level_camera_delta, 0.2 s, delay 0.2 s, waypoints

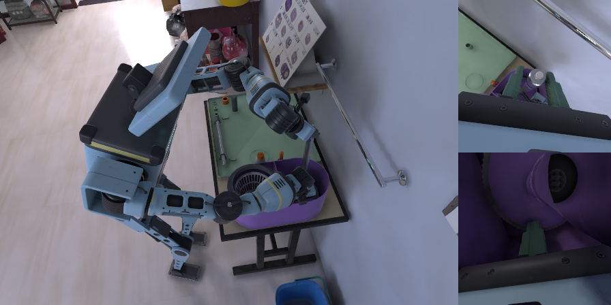R 210 1156 653, 8 99 11, 98 -9 15, 0. L 221 780 715, 57 72 40, 57 0 -82, 37. Base. Camera 1959, -6 77 63, 100 7 0

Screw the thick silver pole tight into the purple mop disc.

R499502500500499500501 L499500500500481500500 B500500500
